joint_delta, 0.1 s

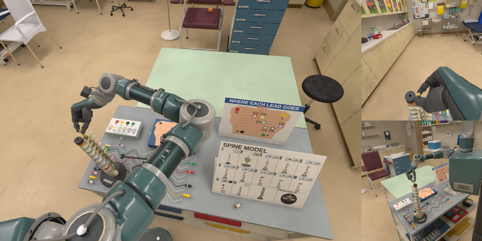R joints 79 48 -83 99 128 -57 -8, 459 -7 412, -55 37 -75, 53 85 3, 0, tips 16 37 125, 16 56 126, 6 44 68, -10 41 61, -22 40 55. Torso joints 897. Base. Camera 20 -324 969, 57 -8 -82, -20 -98 -5

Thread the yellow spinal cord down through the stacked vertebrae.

R480498497495492509484500t501506498i501494498m500500500r500500500l500500500
